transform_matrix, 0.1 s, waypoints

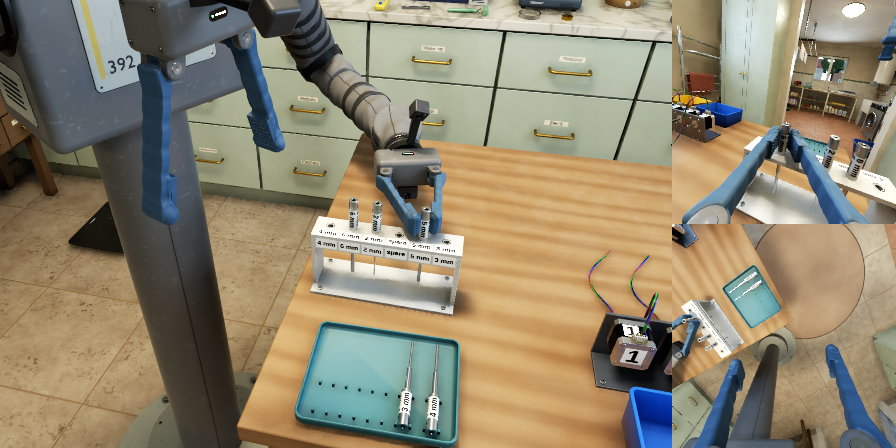R 400 -115 326, 0 0 -100, 19 -98 0, 124. L 424 178 126, 75 -66 -1, -66 -75 0, 11. Camera 777 -346 590, -56 56 -60, 71 70 -1
right matrix: 0.981 0.192 -0.001 0.400 0.192 -0.981 0.002 -0.115 -0.001 -0.002 -1.000 0.326; gripper: 0.124
left matrix: 0.005 -0.661 0.751 0.424 -0.006 -0.751 -0.661 0.178 1.000 -0.001 -0.008 0.126; gripper: 0.011

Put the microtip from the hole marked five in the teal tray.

left matrix: 0.005 -0.661 0.750 0.424 -0.007 -0.750 -0.661 0.177 1.000 -0.002 -0.008 0.166; gripper: 0.000
